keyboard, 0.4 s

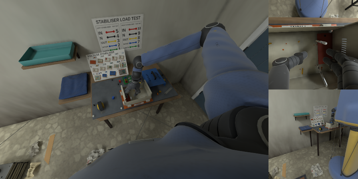R -23 740 492, -16 98 -10, -97 -17 -17, 56, tips 0 -30 176, 15 52 179, -15 45 179. Base. Head -17 53. Camera 1583, 0 80 60, 100 0 0

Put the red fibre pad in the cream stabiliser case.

> a1 r4 s2 k3 e2 j1 x1
